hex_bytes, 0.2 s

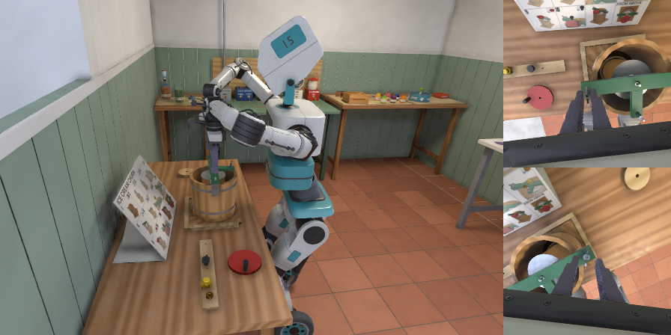R -171 533 1379, 0 100 0, 44 0 90, 34. L -130 535 1129, 0 100 0, -21 0 98, 14. Base. Camera 823, 2 42 91, 100 -4 0

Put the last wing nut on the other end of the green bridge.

8087F38C6800800800BB37FA80F8DF7EF7E47FDFFF800800800
